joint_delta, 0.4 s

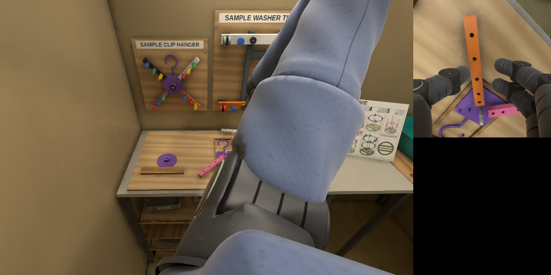R joints 18 132 -84 126 -20 8 35, 154 -772 910, 3 4 -100, 54 84 5, 31, tips 0 -27 176, 15 26 178, -15 25 178. Torso joints 721. Base. Head -70 37. Camera 94 -105 1550, 27 -74 -62, -94 -34 0

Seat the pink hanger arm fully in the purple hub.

R530492574537430450895499t500500500i500499500m500500500 B500500500 E500500
